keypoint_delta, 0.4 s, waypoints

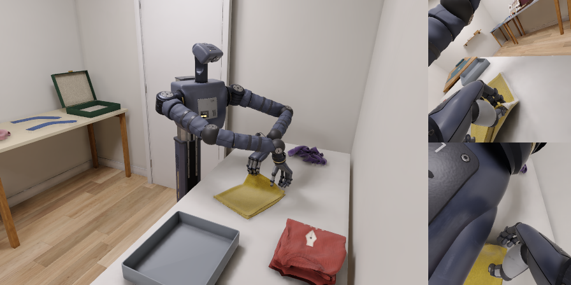R 328 693 1224, -23 96 -17, 78 29 56, 52, tips 15 13 125, 21 80 126, 4 80 126, -13 81 122, -28 82 110. L 214 662 1291, -12 99 -10, 78 16 61, 0, tips 18 -44 122, 24 -59 126, 3 -57 126, -13 -50 122, -27 -53 109. Base. Camera 742, 1 36 93, 100 -2 0

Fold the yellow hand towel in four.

R512522509479480483481499485t500500500i500500500m500500500r500500500l500500500 L500500500t500478488i496518493m501509495r500499500l500500500 B500500500
